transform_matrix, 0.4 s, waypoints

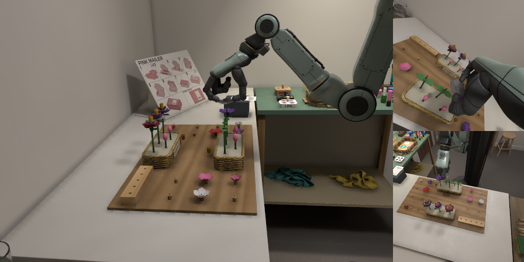R 493 236 971, 2 1 -100, 80 60 2, 23, tips 22 26 129, 22 84 131, 8 53 83, -13 49 73. Base. Camera -197 1060 1261, 67 -66 -34, -72 -70 -4
matrix: -0.597 0.802 0.020 0.493 0.802 0.597 0.009 0.236 -0.005 0.021 -1.000 0.971; gripper: 0.023; thumb: 0.022 0.026 0.129; index: 0.022 0.084 0.131; middle: 0.008 0.053 0.083; ring: -0.013 0.049 0.073
base: 0.000 0.000 0.000

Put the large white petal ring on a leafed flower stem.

matrix: -0.598 0.801 0.020 0.482 0.802 0.598 0.009 0.251 -0.005 0.021 -1.000 0.950; gripper: 0.020; thumb: 0.022 0.027 0.128; index: 0.023 0.081 0.130; middle: 0.008 0.053 0.084; ring: -0.013 0.050 0.074
